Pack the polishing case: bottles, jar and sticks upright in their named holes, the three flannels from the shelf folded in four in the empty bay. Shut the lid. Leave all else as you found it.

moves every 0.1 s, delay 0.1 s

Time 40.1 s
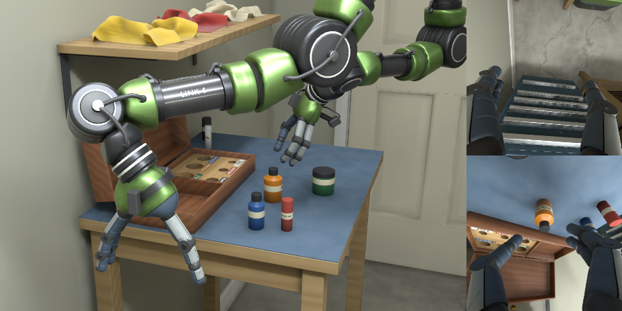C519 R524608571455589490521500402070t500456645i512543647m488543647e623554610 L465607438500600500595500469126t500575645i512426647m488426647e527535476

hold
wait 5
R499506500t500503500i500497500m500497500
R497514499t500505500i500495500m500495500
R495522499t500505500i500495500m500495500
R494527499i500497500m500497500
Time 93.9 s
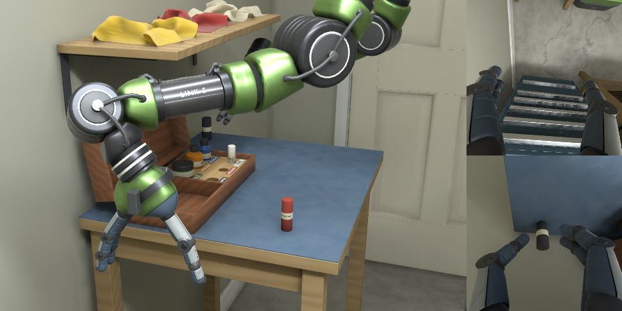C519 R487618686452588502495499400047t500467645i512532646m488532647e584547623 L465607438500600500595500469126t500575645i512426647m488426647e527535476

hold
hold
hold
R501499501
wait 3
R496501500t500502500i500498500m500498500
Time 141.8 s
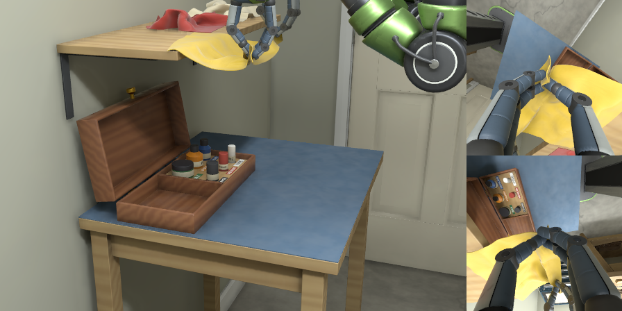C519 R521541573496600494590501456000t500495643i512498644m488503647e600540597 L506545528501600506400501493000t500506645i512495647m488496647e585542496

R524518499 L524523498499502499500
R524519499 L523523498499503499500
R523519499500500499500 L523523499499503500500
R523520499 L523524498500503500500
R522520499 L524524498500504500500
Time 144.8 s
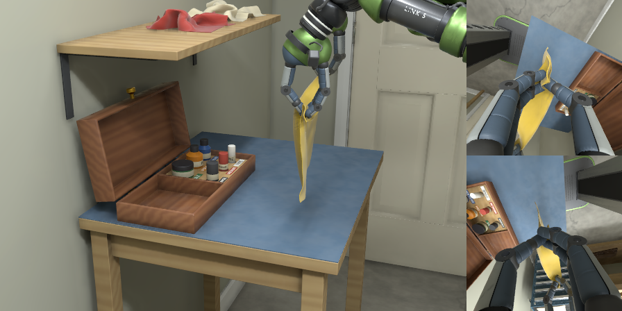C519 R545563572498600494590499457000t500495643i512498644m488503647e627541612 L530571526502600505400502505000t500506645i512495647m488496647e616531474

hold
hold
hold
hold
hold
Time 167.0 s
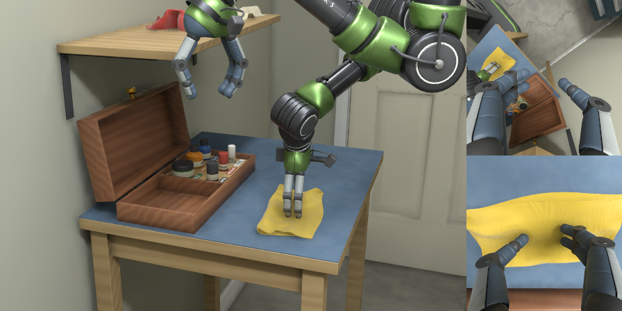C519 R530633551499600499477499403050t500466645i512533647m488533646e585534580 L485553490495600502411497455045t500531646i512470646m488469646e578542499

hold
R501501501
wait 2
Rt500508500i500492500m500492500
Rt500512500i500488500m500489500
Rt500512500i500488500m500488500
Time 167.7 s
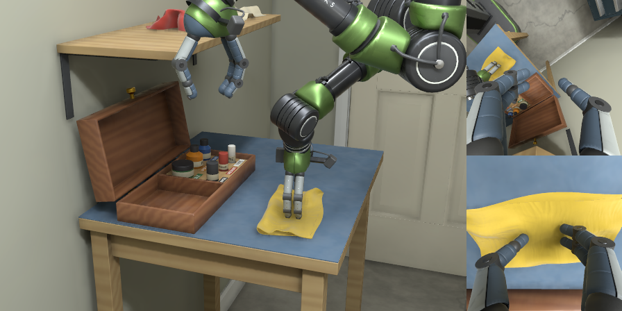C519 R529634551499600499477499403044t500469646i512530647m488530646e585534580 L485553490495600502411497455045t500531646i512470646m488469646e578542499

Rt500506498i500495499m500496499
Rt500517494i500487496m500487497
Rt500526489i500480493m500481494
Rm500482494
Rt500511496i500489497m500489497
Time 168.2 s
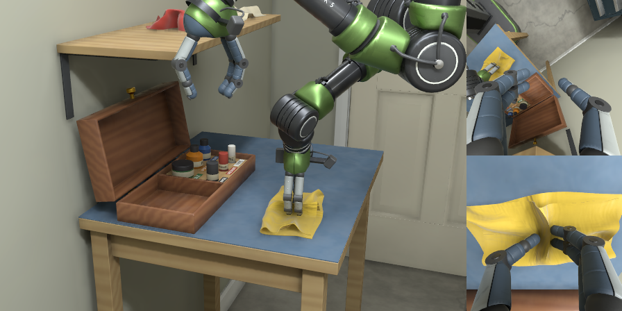C519 R530634551500600499477499403000t500494639i512511642m488511643e585534580 L485553490495600502411497455045t500531646i512470646m488469646e578542499

Rt500501501i500496500m500496499
Rt500498503i500499501m500499501
Rt500496503i500500501m500501501
Rt500496503i500501501m500501501
Rt500496503i500502502m500502502
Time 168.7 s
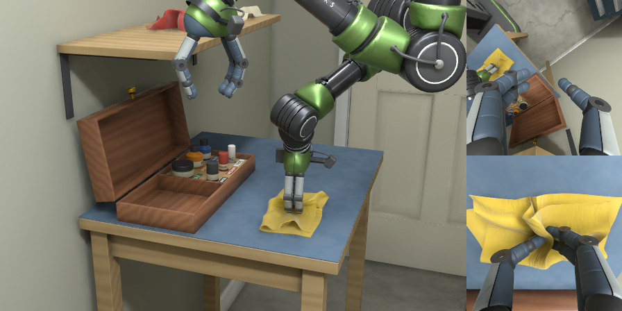C519 R530634551499600499477499403002t500492641i512510644m488511644e585534580 L485553490495600502411497455045t500531646i512470646m488469646e578542499

Rt500496503i500503502m500503502
hold
Ri500501501m500501501
hold
Rm500501501
hold
hold
hold
Rt500499501
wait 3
Rt500506498i500495499m500496499
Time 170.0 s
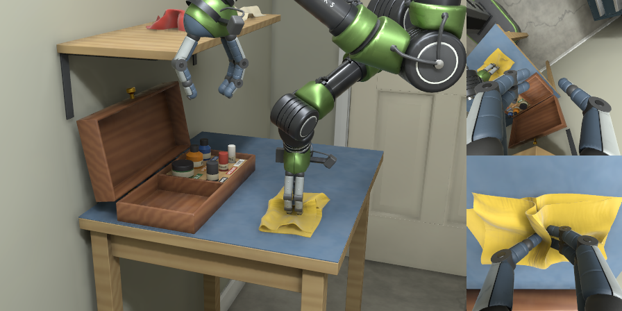C519 R529634551499600499477499403007t500488645i512512646m488512646e585534580 L485553490495600502411497455045t500531646i512470646m488469646e578542499

R501501501t500515493i500488496m500489496
Rt500523486i500481491m500481491
Rt500523487i500480491m500481491
R502501501t500520488
R502501501
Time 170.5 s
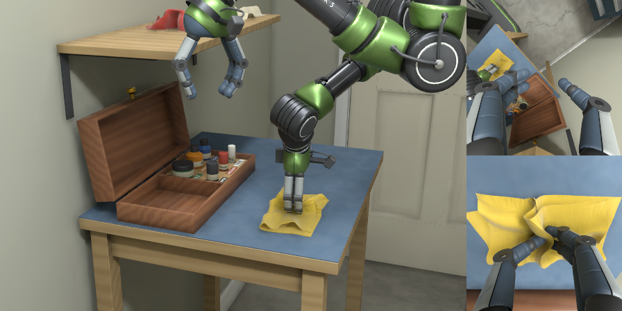C519 R529634551499600499477498403000t500494642i512509645m488508645e585534580 L485553490495600502411497455045t500531646i512470646m488469646e578542499

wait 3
R502502501
hold
R502501501
hold
hold
R502499501
R502496501
R502493501
R501490501500499500500
R501488501
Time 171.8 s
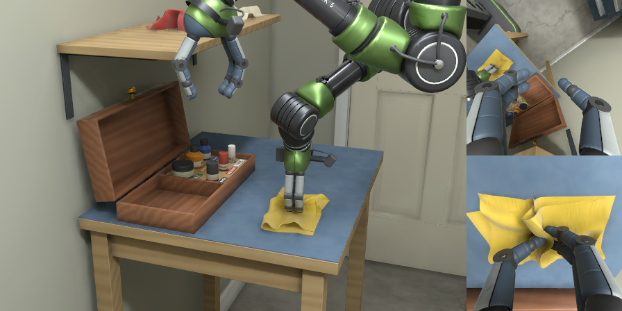C519 R530632551500600499477499403000t500494642i512509645m488508645e586535581 L485553490495600502411497455045t500531646i512470646m488469646e578542499

R501488500501499500500
R501489501
R501490500501499500500
R501492501
R501494500
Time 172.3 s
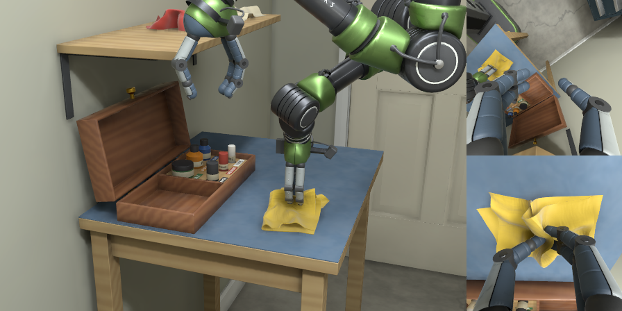C519 R530628551500600500479500402000t500494642i512509645m488508645e588535582 L485553490495600502411497455045t500531646i512470646m488469646e578542499

R501496500
hold
R501499501
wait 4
R502499501
hold
hold
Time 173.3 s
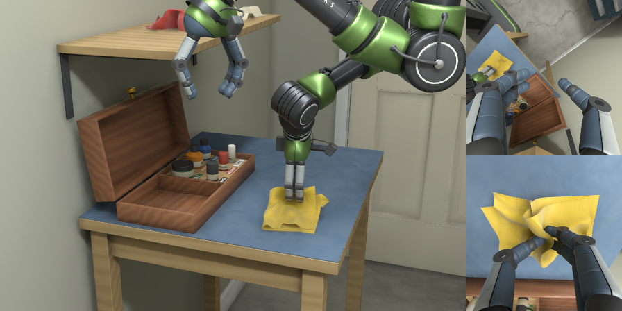C519 R530627551500600500479500402000t500494642i512509645m488508645e588536583 L485553490495600502411497455045t500531646i512470646m488469646e578542499

hold
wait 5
R501493501500498500500
R501485501500497500500
R500476501500494500500
R500471501500492500500
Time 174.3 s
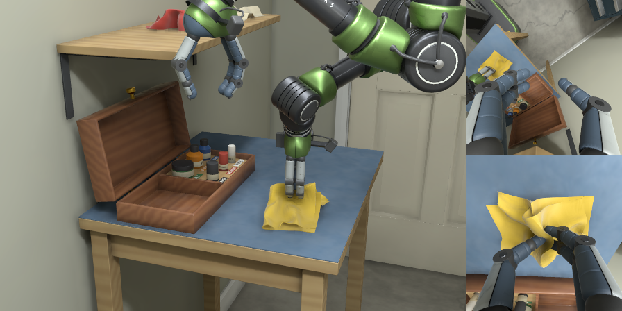C519 R530623551500600500482500402000t500494642i512509645m488508645e590537584 L485553490495600502411497455045t500531646i512470646m488469646e578542499

R499467501500489500500
R499466501500488500500
R498466500500486500500
R497467500500485501500
R495469499501483501500
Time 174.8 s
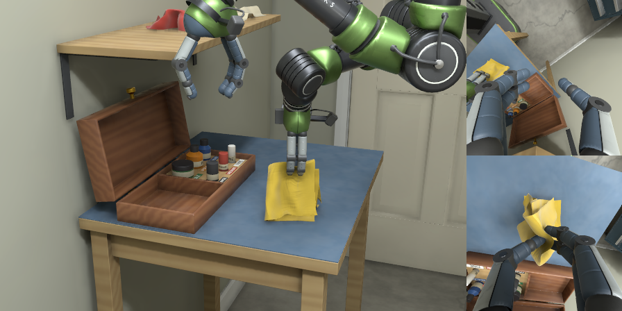C519 R528608551500600499501499400000t500494642i512509645m488508645e595538588 L485553490495600502411497455045t500531646i512470646m488469646e578542499

R493472499501482501500
R491475498501481501500
R491479498501481501500
R490480498501481502500
R490481498501481502500
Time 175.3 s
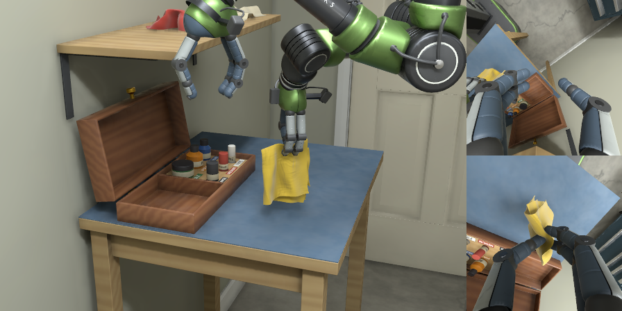C519 R524598550498600500528501404000t500494642i512508645m488508645e597539588 L485553490495600502411497455045t500531646i512470646m488469646e578542499

R490481498501481502500
R490482498501481502500
R490482498501482502500
R489482497501482502500
R487484497502481502500
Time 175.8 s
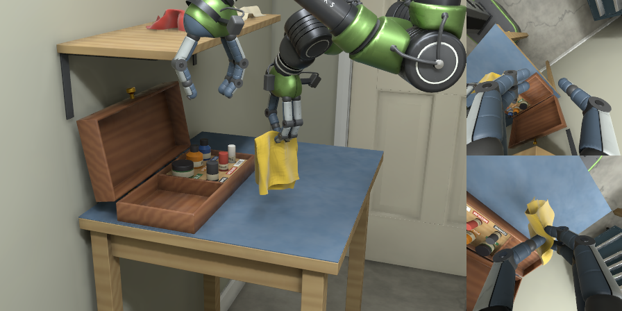C519 R519590549496600501554503416000t500494642i512508645m488508645e597539589 L485553490495600502411497455045t500531646i512470646m488469646e578542499

R485487496503481503500
R484489496503481503500
R483491495503482503500
R482492495503482503500
R482493495503482503500
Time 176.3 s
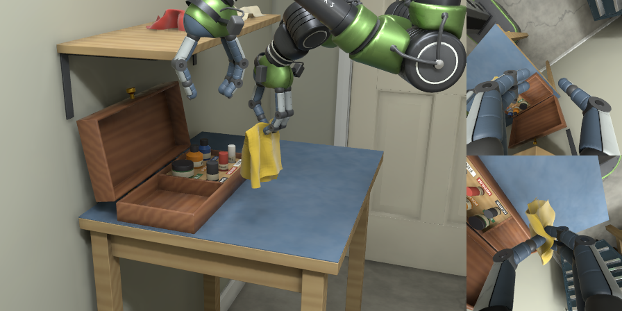C519 R512585547491600504575509434000t500494642i512508645m488508645e596539588 L485553490495600502411497455045t500531646i512470646m488469646e578542499

R482492496503482503500
R483492496503482503500
R484493496503483503500
R485494496503484503500
R488494497502487503500
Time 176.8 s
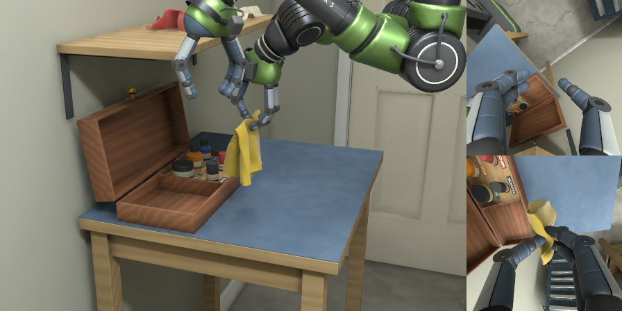C519 R504583545486599506589515457000t500494642i512508645m488508645e594538587 L485553490495600502411497455045t500531646i512470646m488469646e578542499

R491495498501490502500
R495497499501494502500
hold
R501499500500499501500
hold
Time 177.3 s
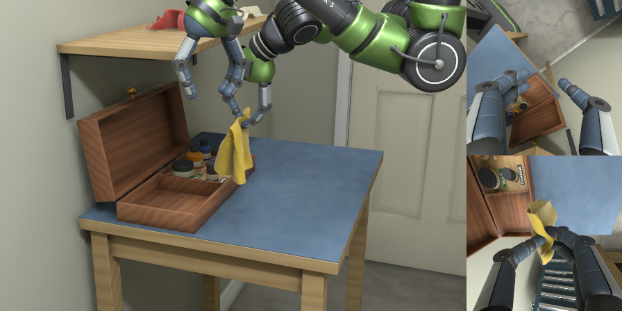C519 R501582544484598506592517465000t500494642i512508645m488508645e594538587 L485553490495600502411497455045t500531646i512470646m488469646e578542499

hold
hold
hold
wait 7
R501500501
R501504501e499504500 L502504501e499505500
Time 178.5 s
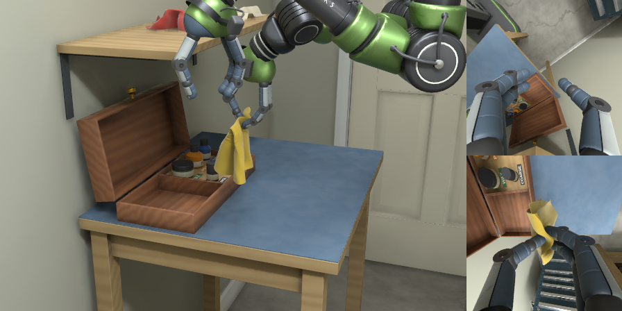C519 R501582544484598506592517465000t500494642i512508645m488508645e594538587 L485553490495600502411497455045t500531646i512470646m488469646e578542499

R501512501e499512500 L502512501e499513500
R501520501e499520500 L502520501e499521500
R501524501e499525500 L501524501e499525500
R501522500e499524500 L501522501e498524500
R501515500e499517500 L501515501e498517500
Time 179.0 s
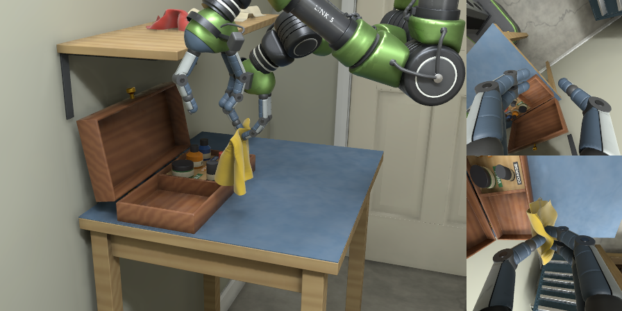C519 R501590544484598506592517465000t500494642i512508645m488508645e594546587 L485561490495600502411497455045t500531646i512470646m488469646e578550499

hold
hold
hold
R501500501
R494500503501500502500
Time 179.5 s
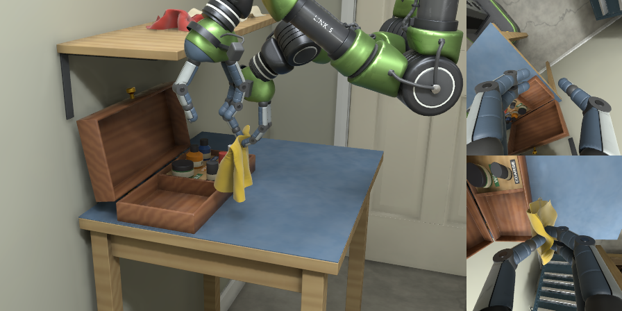C519 R501592544484598506592517465000t500494642i512508645m488508645e594548587 L485563490495600502411497455045t500531646i512470646m488469646e578552499

R486499505502500505500
R476499507504499509500
R469499508505499512500
R466499509505500513500
R464499510505500514500
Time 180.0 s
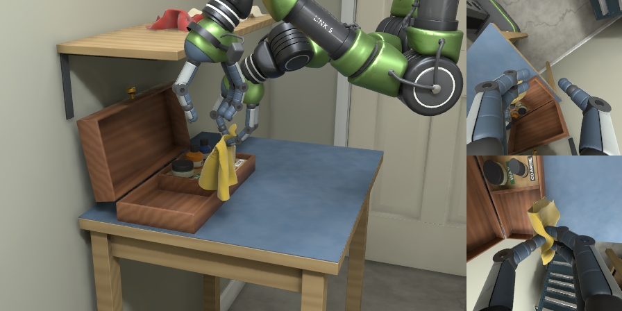C519 R490591546472595511589530467000t500494642i512508645m488507645e591547586 L485563490495600502411497455045t500531646i512470646m488469646e578552499

R464500511505500514500
R464501511505499514500
R465501511505499513500
R466503513505500512500
R465504514504500512500
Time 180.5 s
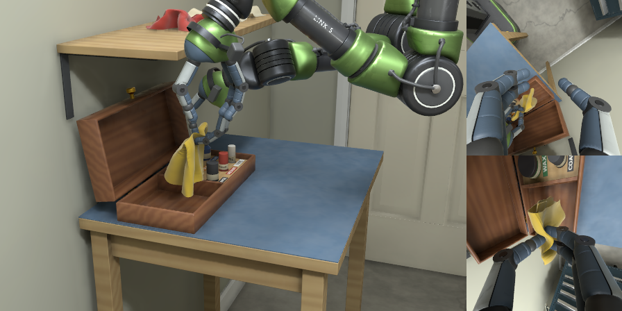C519 R473592551454587517582549470000t500494642i512508645m488507645e585545584 L485563490495600502411497455045t500531646i512470646m488469646e578552499

R466506514504500511500
R466507514504500510500
R467510514503500508500
R469512513502500506500
R473513511501500505500
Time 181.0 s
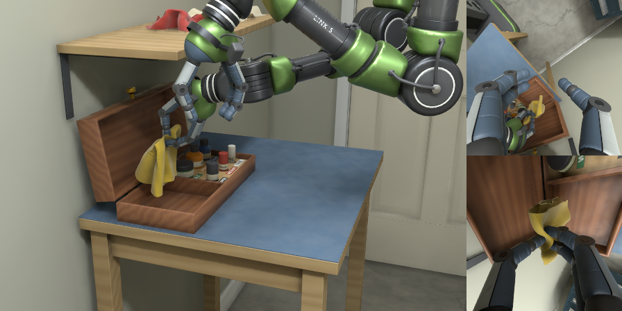C519 R457596557443579522574561473000t500494642i512508645m488507645e575540581 L485563490495600502411497455045t500531646i512470646m488469646e578552499

R479511509
R484509507501499502500
R491505505
R497502503500500501500
hold
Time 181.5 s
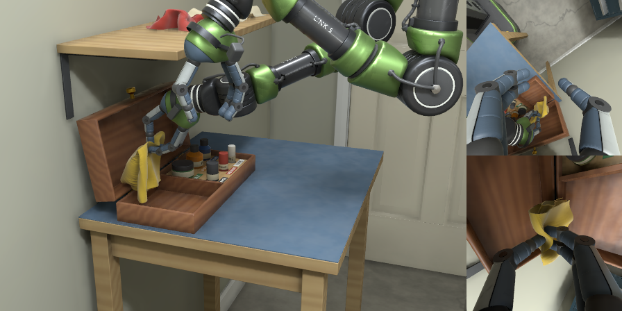C519 R450600559440577522572564474000t500494642i512508645m488507645e568536579 L485563490495600502411497455045t500531646i512470646m488469646e578552499

hold
hold
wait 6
R505501499
R509504498500500501500
R514508496
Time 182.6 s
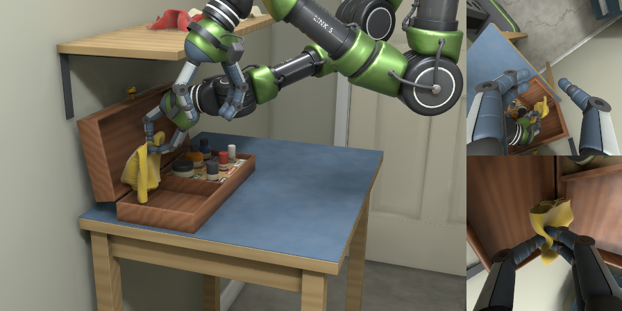C519 R451600559440577522572564474000t500494642i512508645m488507645e569536579 L485563490495600502411497455045t500531646i512470646m488469646e578552499

R517510495501500502500
R519512494501500502500
R519513494501500502500
R518513494
R518513494
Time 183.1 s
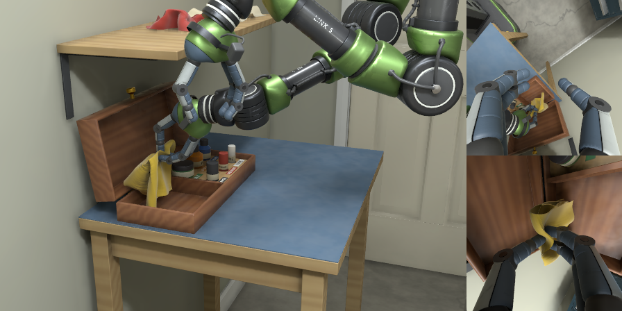C519 R458605557438575523571566474000t500494642i512508645m488507645e573538579 L485563490495600502411497455045t500531646i512470646m488469646e578552499

R517514494500500501500
R516515495
R516516495
R516516495
R516516495
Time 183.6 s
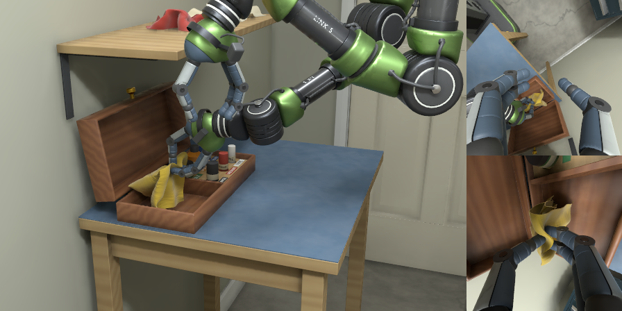C519 R464612554437574523570567474000t500494642i512508645m488507645e575539577 L485563490495600502411497455045t500531646i512470646m488469646e578552499

R515516495
R515515495
R514514496
R511511497
R509508498
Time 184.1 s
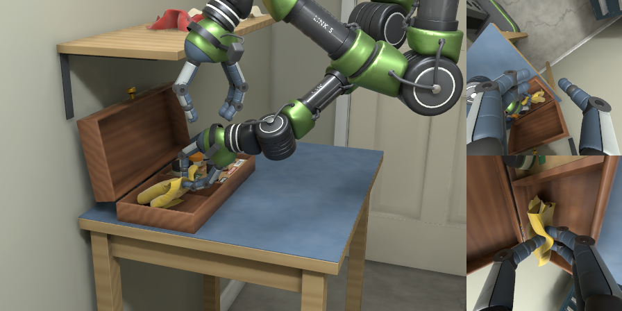C519 R470619552437574523570567474000t500494642i512508645m488507645e574538575 L485563490495600502411497455045t500531646i512470646m488469646e578552499

R506504499
hold
hold
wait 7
R499492501500500499500 L503499503501501500500t500503500i500497500m500498500
R498484502499500497500 L505500505502503500500
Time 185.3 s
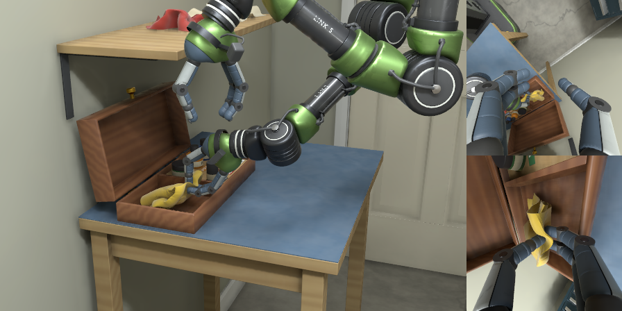C519 R472621551438575523570567474000t500494642i512508645m488507645e575538574 L485563490495600502411497455045t500532646i512470646m488469646e578552499

R496474503498500496500 L507500508503505499500
R496467503498500495500 L508501510503506499500
R496463503498500494500 L509501512503507499500
R499462501497499493500 L509502512504507499500
R505464499496499492500 L509502511504507499500
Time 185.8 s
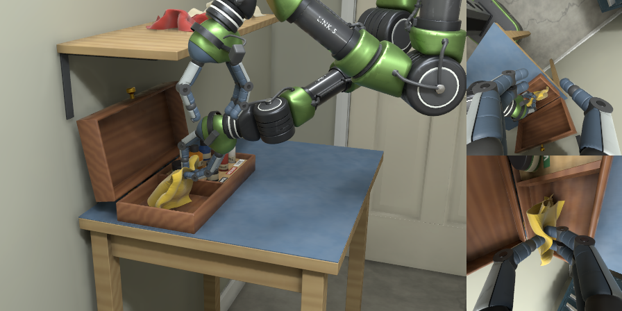C519 R470609552443580522575561473000t500494642i512508645m488507645e582543581 L488563494497600506407499462050t500534646i512467646m488468646e581552499

R513466496496500490500 L508502511504508499500
R519469493496500489500 L509502512504508499500
R523472492496500488500 L509502512504507499500
R526475491495499488500 L509502512504507499500
R528478491494499488500 L509502512504507499500
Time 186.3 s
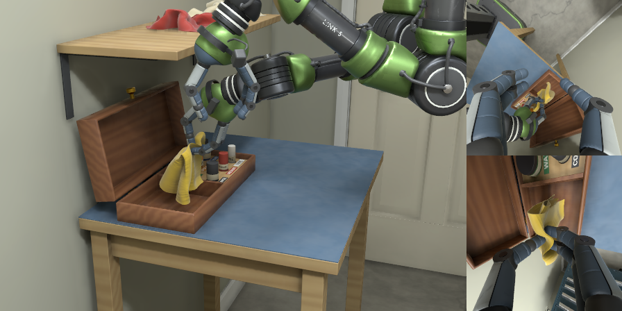C519 R476596550457589516583546470000t500494642i512508645m488507645e587546584 L491565499500599512404503473050t500534646i512467646m488468646e583552499

R530481490493499489500 L509501512504507499500
R531483490493499489500 L508501512504507499500
R532485489493499489500 L508502512504507499500
R532485489492499489500 L509502512504508499500
R532484491492499489500 L509502511504508499500
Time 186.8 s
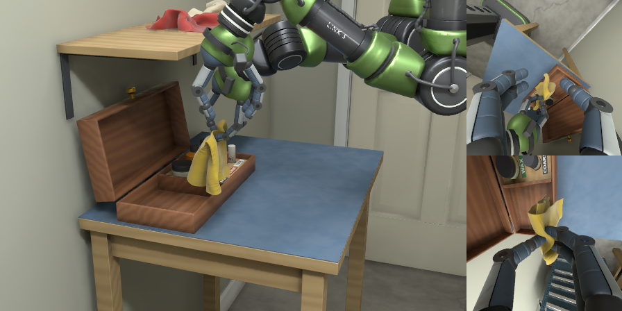C519 R489588545472596506590529467000t500494642i512508645m488507645e591547586 L494566504503598518402506483050t500534646i512467646m488468646e586552499

R531481494492500489500 L509502511504507499500
R529478497492500489500 L509502512504507499500
R527476501492500490500 L508502512504507499500
R524475503492499491500 L508501511504507499500
R521476504493499492500 L507501510503506499500
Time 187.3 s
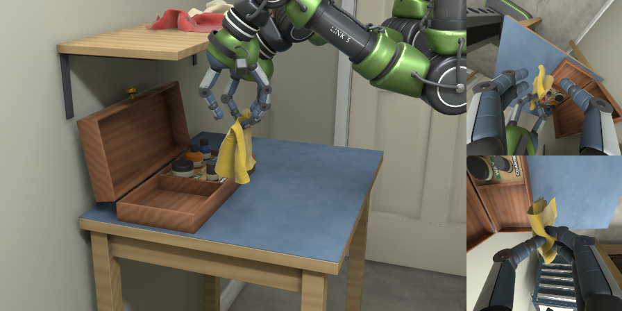C519 R502580543487599494593510465000t500494642i512508645m488507645e594548589 L497567509507597523400508495050t500534646i512467646m488468646e588552499

R518480503494499494500 L507501509503505499500
R514484503496500495500 L505501507502504499500
R509490502
R505495501499500498500 L502500502
hold
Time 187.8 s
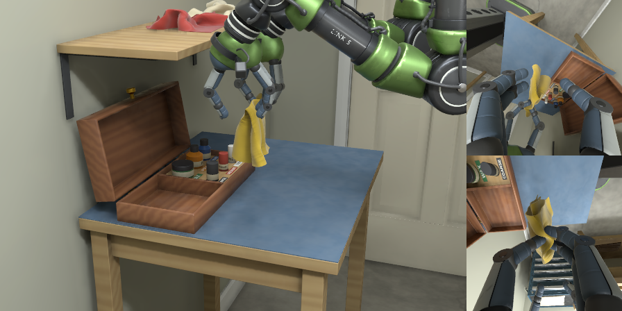C519 R508573544495599487594500466000t500494642i512508645m488507645e595549590 L499567512509596526400509501050t500534646i512467646m488468646e588552499

hold
hold
hold
hold
L503499501
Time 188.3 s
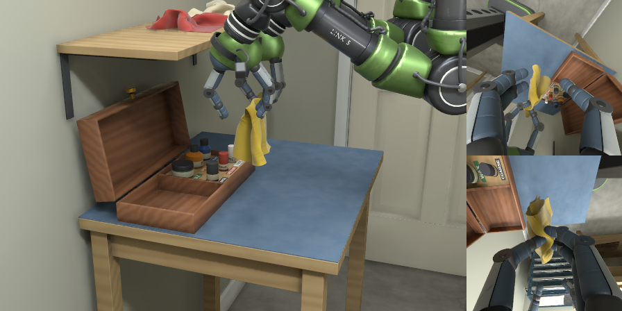C519 R508572544496599487594500466000t500494642i512508645m488507645e594549590 L499567512510596526400510502050t500534646i512467646m488468646e588552499

hold
hold
hold
hold
hold
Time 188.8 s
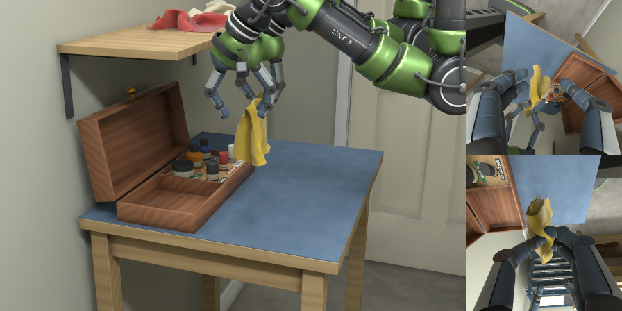C519 R508572544496599487594500466000t500494642i512508645m488507645e594549590 L500567512510596526400509501050t500534646i512467646m488468646e589551499

hold
hold
hold
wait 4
L502500505501500500500t500498500i500501500m500501500
L503502510t500497499i500502500m500502500
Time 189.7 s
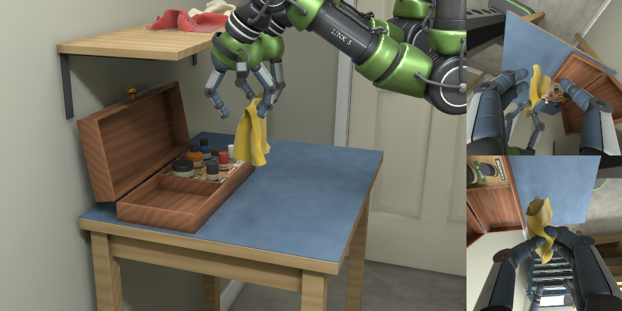C519 R508572544496599487594500466000t500494642i512508645m488507645e594549590 L500567512510596526400509501050t500534646i512467646m488468646e589551499

L504503517502500499500t500488497i500508499m500509499
L504504521503500499500t500498500i500501500m500501500
L504505523503500499500t500490498i500508499m500508499
L504506524503500499500t500503502i500500501m500499501
L504506524503500499500t500503501
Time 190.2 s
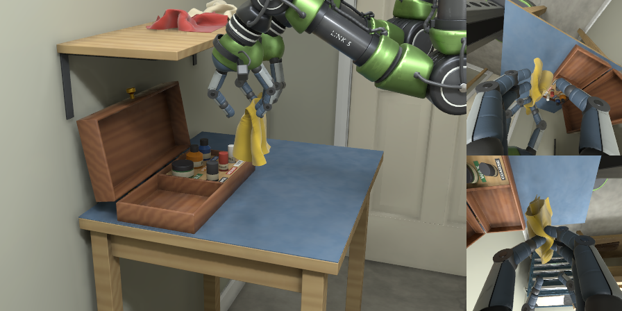C519 R508572544496599487594500466000t500494642i512508645m488507645e594549590 L501569520511595529401511502034t500525644i512473646m488474646e590551498

L505506524503500499500
L506507522m500498500
L506508519
L506508515t500501500
L505506511
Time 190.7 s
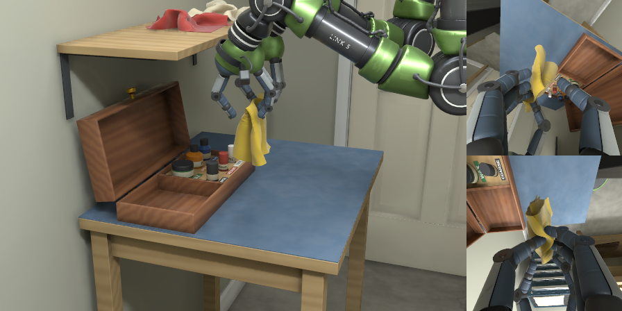C519 R508572544496599487594500466000t500494642i512508645m488507645e594549590 L502573529512594532401512502041t500529645i512472647m488471647e592551496

L503503507
hold
hold
hold
Lt500496500i500505500m500504500
Lt500495500m500505500
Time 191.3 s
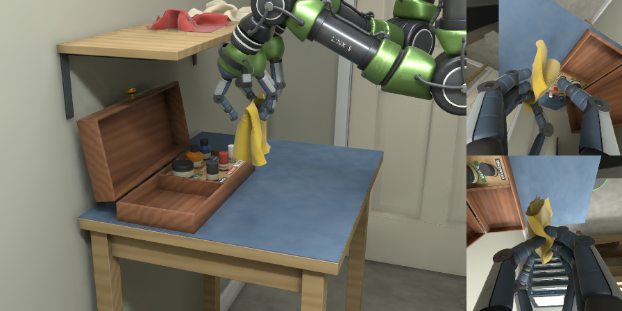C519 R508572544496599487594500466000t500494642i512508645m488507645e594549590 L503574532512594532401512502042t500530645i512472647m488471647e592551496

Lt500495500i500505500m500505500
Lt500495500i500505500m500505500
Lt500495500i500505500m500505500
Lt500495500i500505500m500505500
Lt500495500i500505500m500505500
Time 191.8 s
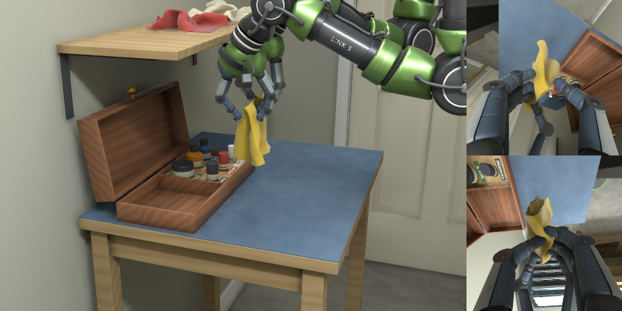C519 R508572544495599487594500466000t500494642i512508645m488507645e594549590 L503574532512594532401512502026t500522645i512480647m488479647e592551496

L502500501t500495500i500505500m500505500
Lt500495500i500505500m500505500
Lt500495500i500505500m500505500
Lt500495500i500506500m500505500
L501499500t500495500i500506500m500506500
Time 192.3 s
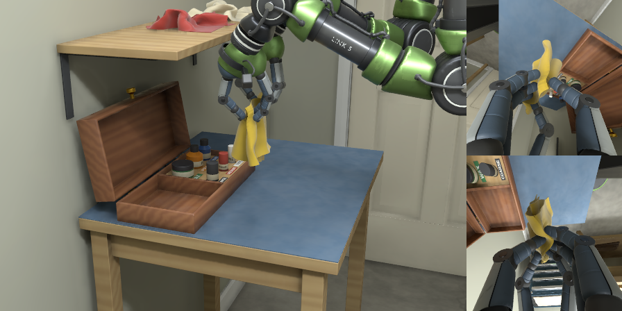C519 R508572544495599487594500466000t500494642i512508645m488507645e594549590 L503574532512594532401512502012t500515645i512487647m488485647e592551496

Lt500495500i500506500m500506500
Lt500495500i500506500m500506500
Lt500494500i500506499m500507499
Lt500494500i500507499m500508499
Lt500498499i500508499m500509499
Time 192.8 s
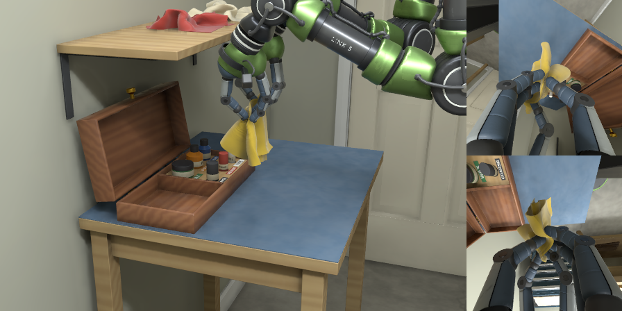C519 R508572544495599487594500466000t500494642i512508645m488507645e594549590 L503574532512594532401512502002t500510647i512492648m488490648e592551496

Lt500496498i500504498m500505498
Lt500489496i500509496m500510496
Lt500484493i500511494m500513494
Lt500482492i500514494m500515493
hold
